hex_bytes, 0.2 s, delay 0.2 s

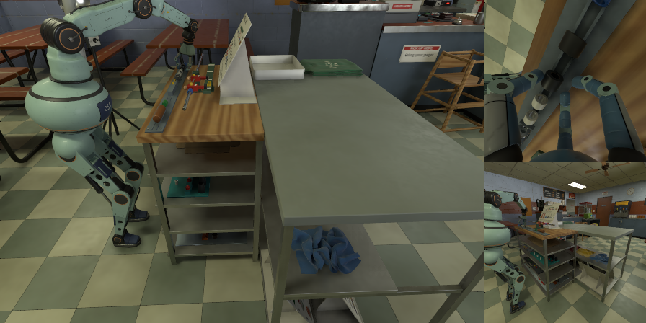R -355 482 1744, -21 98 0, 98 21 4, 40, tips 0 -46 146, 18 10 147, -14 8 147. Base. Camera 1332, 0 56 83, 100 0 0

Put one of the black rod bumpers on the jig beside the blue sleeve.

800800800800800800CB68008008007D77EE8018237EC7F5800800800
